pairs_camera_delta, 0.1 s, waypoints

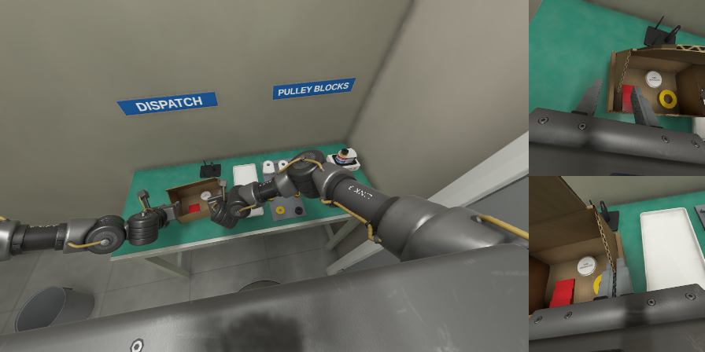R -182 70 798, -26 -28 92, 95 -27 19, 2. L -367 116 723, -14 -15 98, 98 -17 12, 46. Base. Head -9 54. Camera 783, 0 -59 -81

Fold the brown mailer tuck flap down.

R: position x=+0 y=+0 z=+0 rotation rx=+0.3 ry=+0.0 rz=+0.2 grip=+2 | L: position x=-40 y=-49 z=-51 rotation rx=+1.2 ry=+20.0 rz=+22.7 | base forward=+0 left=+0 turn_left=+0.0 | head pan=+0.6 tilt=-0.5
